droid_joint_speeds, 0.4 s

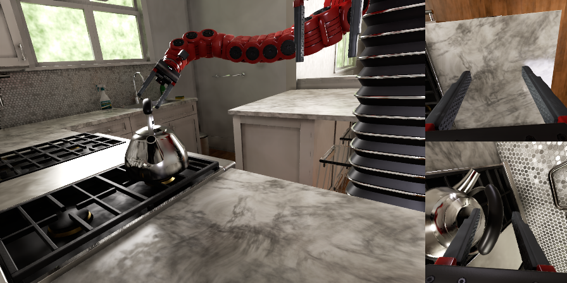R joints 22 22 26 8 73 -30 52, 647 -585 257, 81 18 -56, 58 -44 69, 50. L joints 15 38 -29 3 -159 38 -131, 583 -115 334, 0 0 -100, 0 100 0, 80. Torso joints 851. Camera 1079 20 326, -72 -62 -29, -63 77 -9

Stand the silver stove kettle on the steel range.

[0.01, 0.15, 0.00, 0.02, -0.54, -0.15, 0.19, 0.38, -0.01, 0.00, 0.01, 0.00, 0.00, 0.00, -0.01, 0.00, 0.000]
